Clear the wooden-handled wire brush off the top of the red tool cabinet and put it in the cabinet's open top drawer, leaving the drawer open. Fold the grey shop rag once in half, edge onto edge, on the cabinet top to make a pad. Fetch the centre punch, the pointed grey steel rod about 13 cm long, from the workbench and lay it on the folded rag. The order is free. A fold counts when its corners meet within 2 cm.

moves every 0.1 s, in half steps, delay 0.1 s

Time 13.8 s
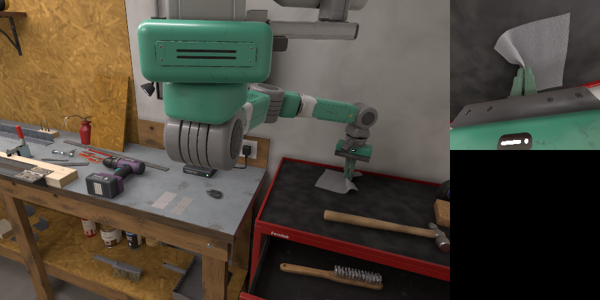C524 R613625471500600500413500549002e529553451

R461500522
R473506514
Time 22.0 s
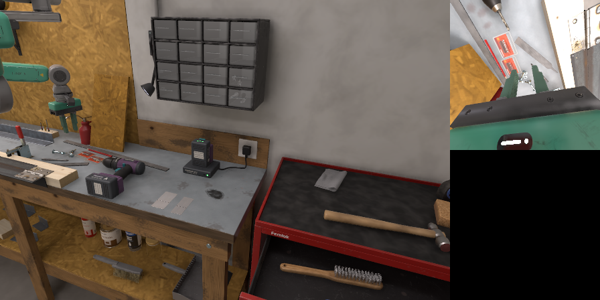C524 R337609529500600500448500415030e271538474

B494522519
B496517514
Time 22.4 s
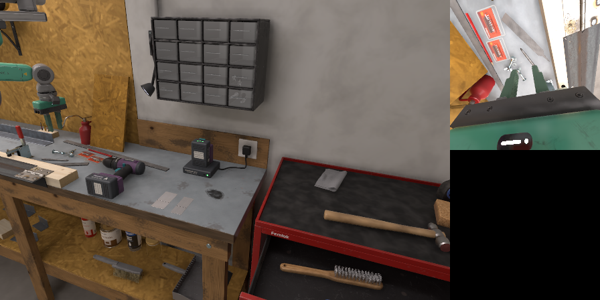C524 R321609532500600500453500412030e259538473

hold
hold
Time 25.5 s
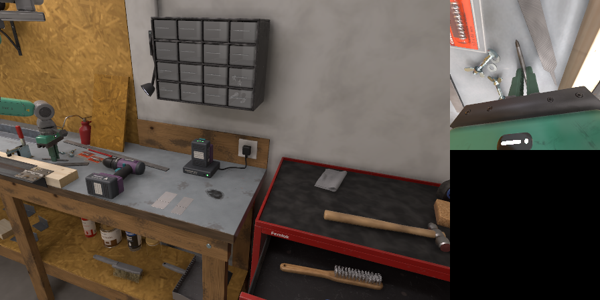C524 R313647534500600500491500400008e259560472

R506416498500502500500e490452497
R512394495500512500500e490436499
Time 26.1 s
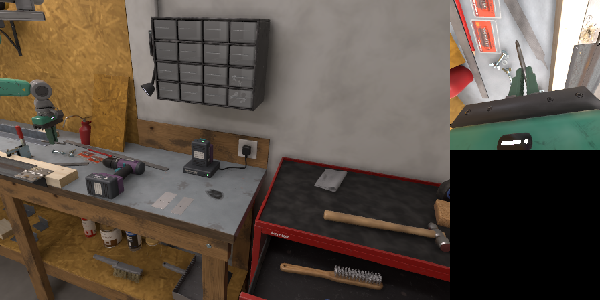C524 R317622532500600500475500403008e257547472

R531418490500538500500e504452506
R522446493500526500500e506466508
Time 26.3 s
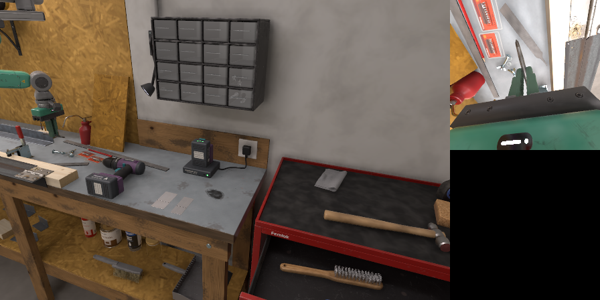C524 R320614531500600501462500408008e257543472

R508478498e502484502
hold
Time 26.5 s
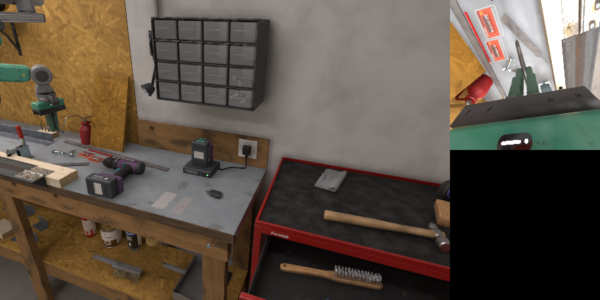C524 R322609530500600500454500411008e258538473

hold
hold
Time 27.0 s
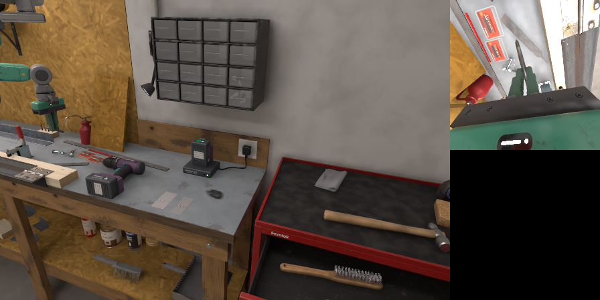C524 R322609530500600500455500411008e258538473

B504481481
B505474475
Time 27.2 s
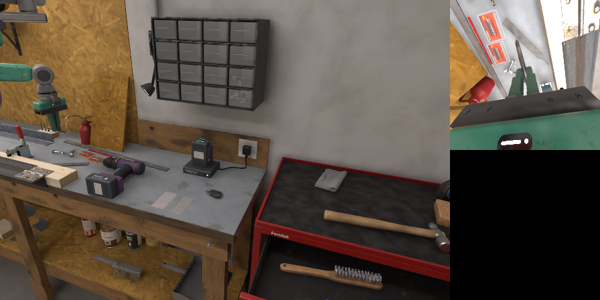C524 R325609530500600500453500412008e261538473

B508468468
B510462462
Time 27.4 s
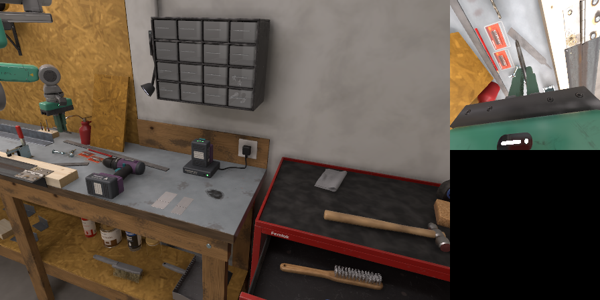C524 R336609527500600500449500414008e272538475

B512457457
B515451453
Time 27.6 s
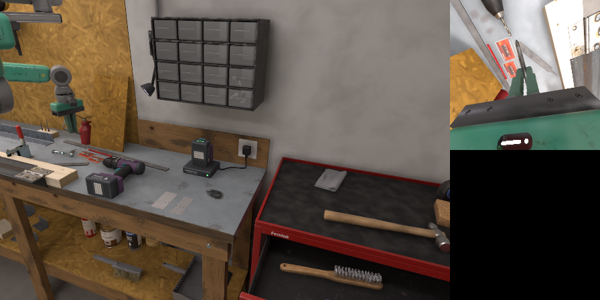C524 R347609526500600500446500416008e277538475

B519446448
B523442444
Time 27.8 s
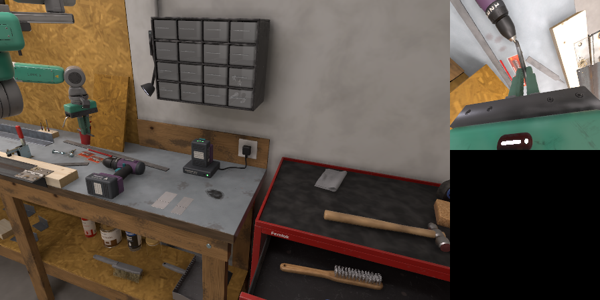C524 R368609521500600500439500421008e298538477

B527440441
B530438437
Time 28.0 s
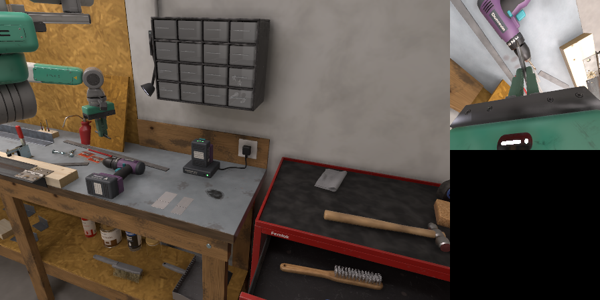C524 R388609516500600500433500426008e317538478

B534437436
B538436434
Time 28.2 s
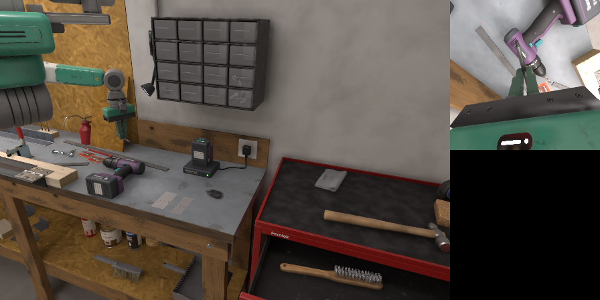C524 R406609510500600500428500431008e326538478

B543436433
B546439433
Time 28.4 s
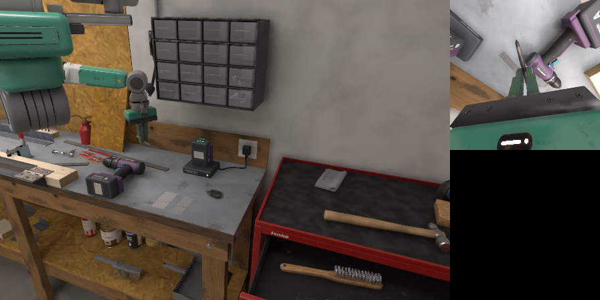C524 R429609503500600500422500438008e347538477

B547442434
B548445435
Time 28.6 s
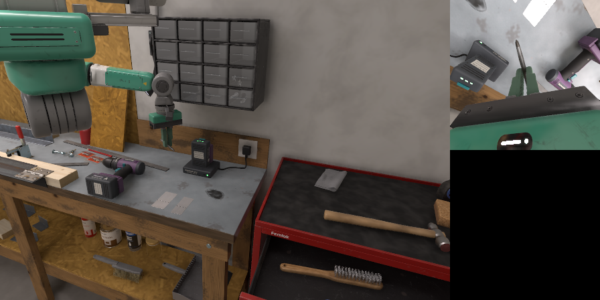C524 R454609494500600500416500446008e370538477

B550450437
B550455440
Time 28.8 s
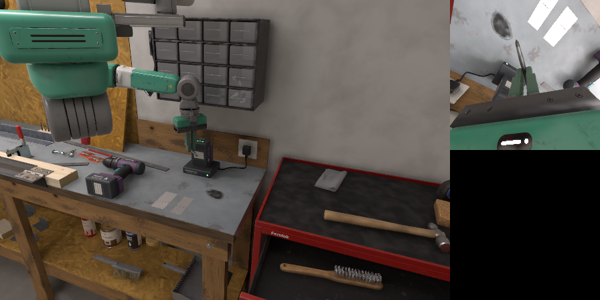C524 R477609484500600500411500454008e392538475

B548460443
B546464446
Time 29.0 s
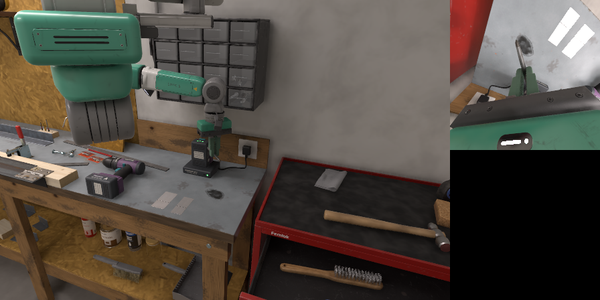C524 R498609474500600500407500462008e412538473

B544469451
B540474456
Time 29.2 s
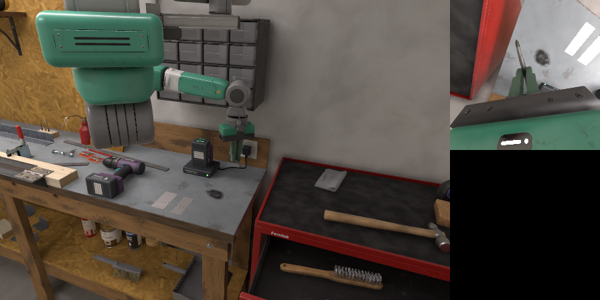C524 R516609465500600500405500470008e431538471

B536479461
B531483466
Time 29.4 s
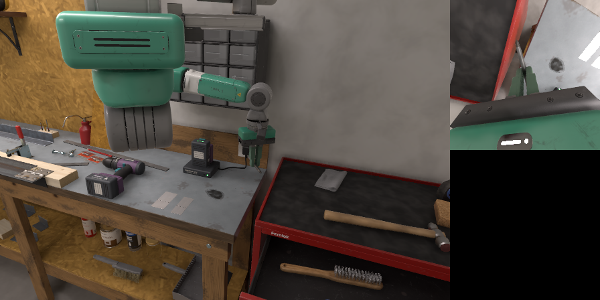C524 R531609458500600500403500476008e446538468

B525487473
B519490478
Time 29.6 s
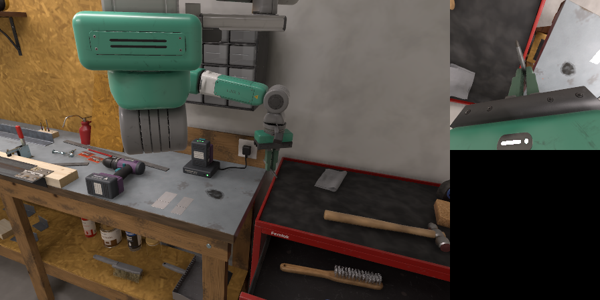C524 R542609451500600500402500481008e458538466

B513494485
B507497492
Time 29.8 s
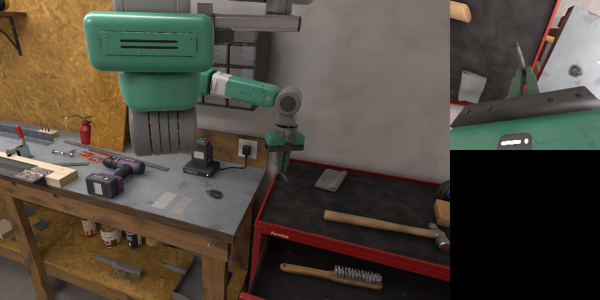C524 R549609447500600500401500484008e465538465

hold
hold
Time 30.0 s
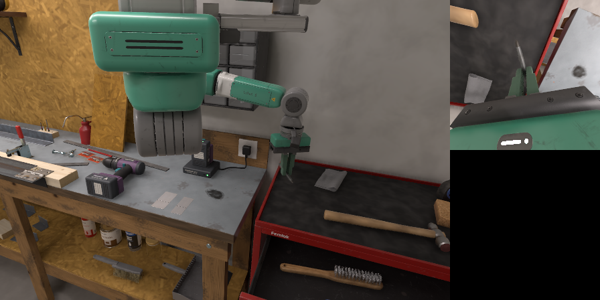C524 R552609445500600500401500486008e468538465

hold
hold
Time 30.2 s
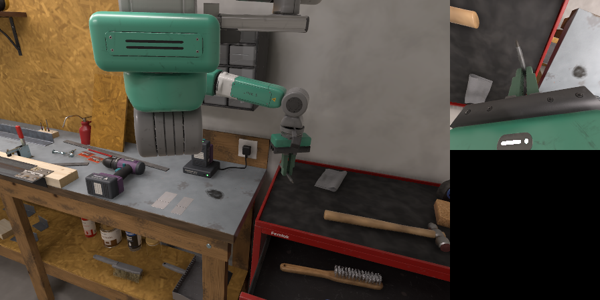C524 R552609445500600500401500486008e468538464

hold
R540504526500516500500
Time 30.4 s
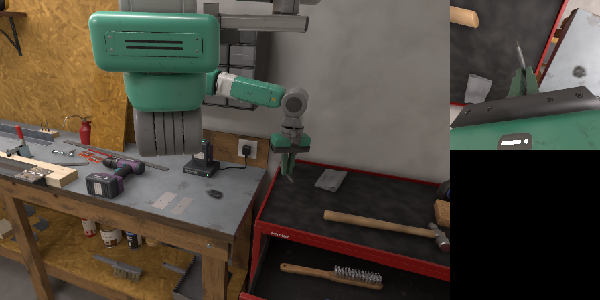C524 R552609445500600500401500485008e468538464

R577510549500532500500
R604512564500542500500
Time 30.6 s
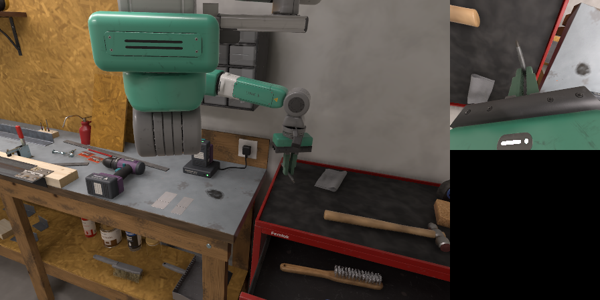C524 R559610450500600499400500495008e474540465

R604514564502542500500e598512496
R606514566502542498500e598512492
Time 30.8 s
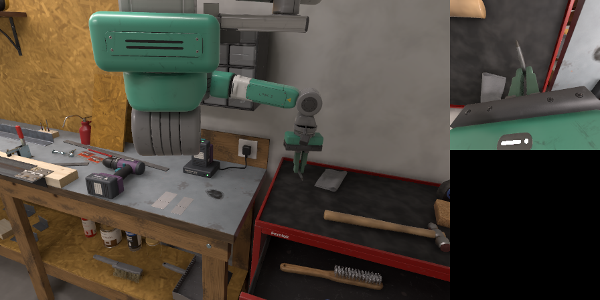C524 R568611456499600499400499510008e483542465

R606512568502542498500e599516486
R604514568502544498500e601518480
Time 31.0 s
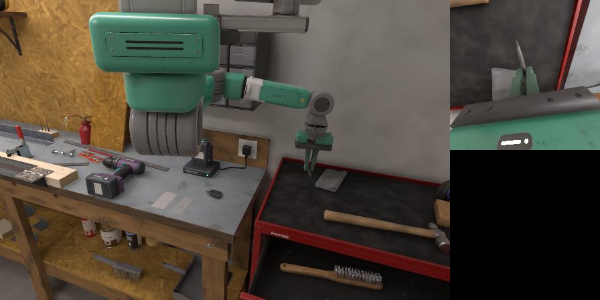C524 R576612460500600499402500520008e488542464

R600518564502544500500e604518472
R590516557502542498500
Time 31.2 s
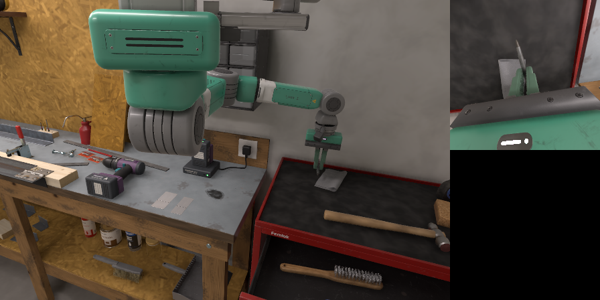C524 R586614467500600499406500534008e498544462

R577522547502540498500
R560550536502528498500
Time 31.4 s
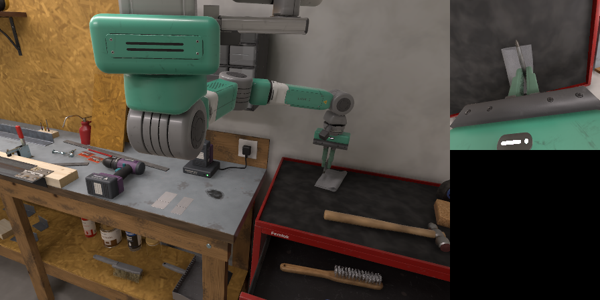C524 R595615472500600499412500547008e508546459

R546576529
R525576517
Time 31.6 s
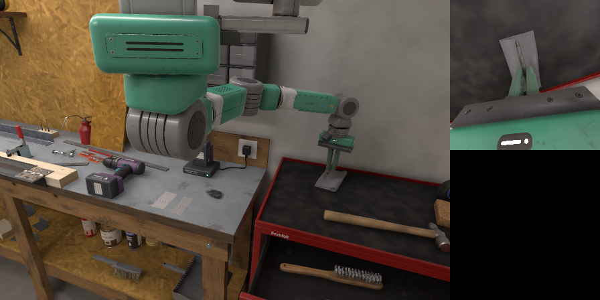C524 R600621475500600499416501555008e516550455

R510558507
R502530502
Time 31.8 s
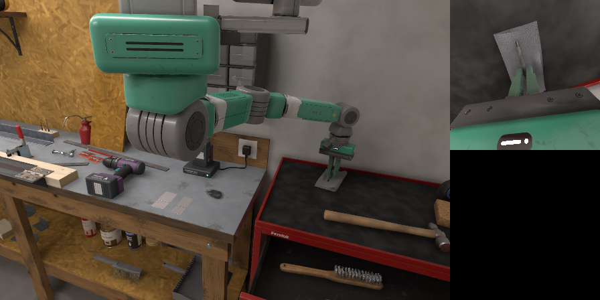C524 R602628477500600499416500555008e521555452

R500512500502500500500
hold
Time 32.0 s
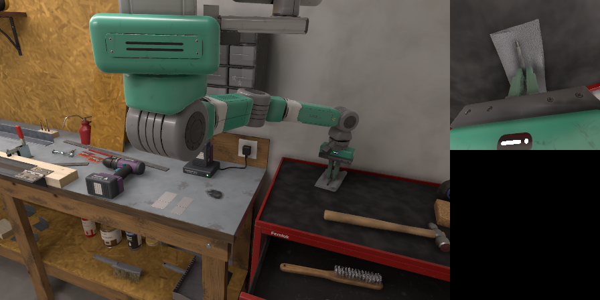C524 R603631477500600500416500555008e521557452

hold
R500500500500500500512
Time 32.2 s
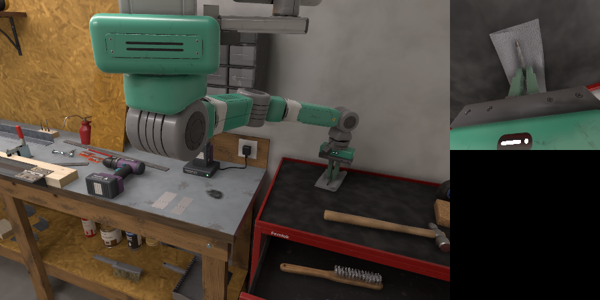C524 R603631477500600500416500555008e521557452

Re504492500
hold
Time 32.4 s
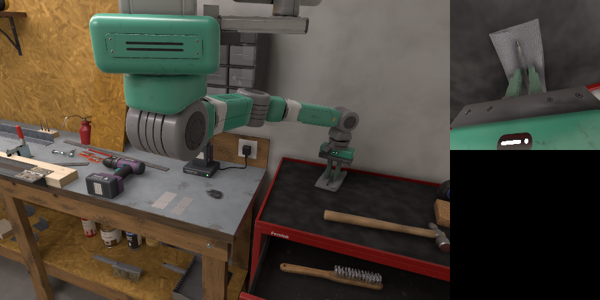C524 R603631477500600500416500555020e521557452

hold
R500496500
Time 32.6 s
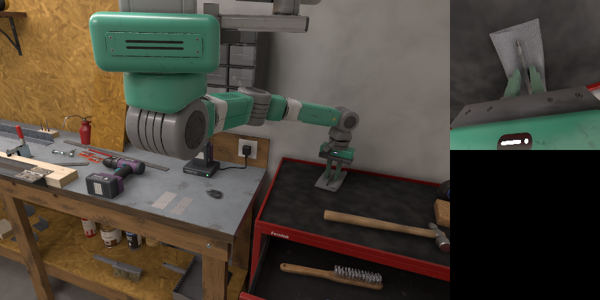C524 R603631477500600500416500555020e521556452

R498476498
R498450496500500500512
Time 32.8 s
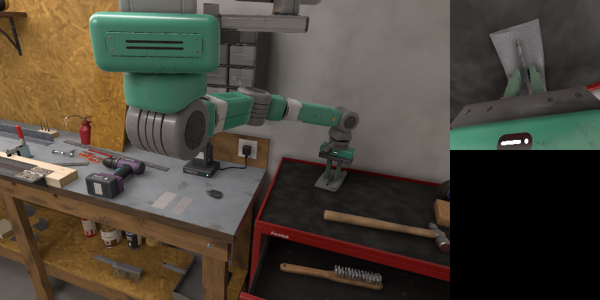C524 R603630477500600500416500555020e521556452

R495430484
R490418471500500500526
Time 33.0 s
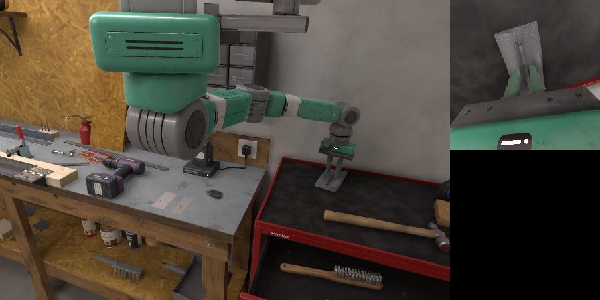C524 R602623476500600500416500555032e519552453

R485412457e469446520
R483410451498500500514e467442516
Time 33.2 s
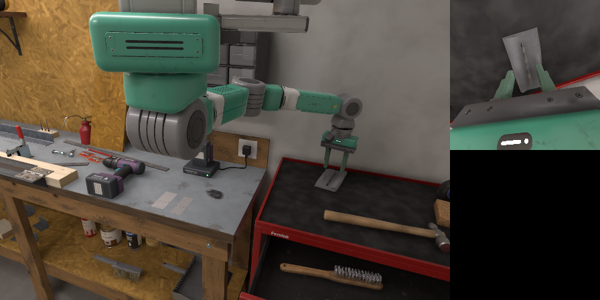C524 R601614472501600501416500555046e516547455

R481412449
R481416453
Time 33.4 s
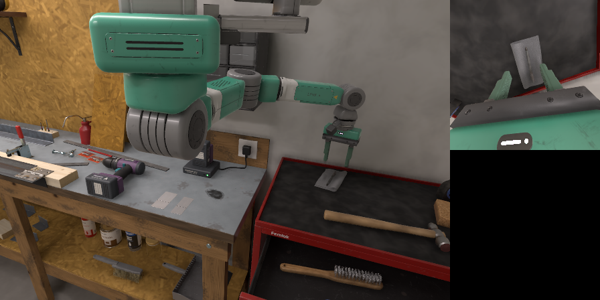C524 R600608468501600500416500555060e514544456

R488442467
hold
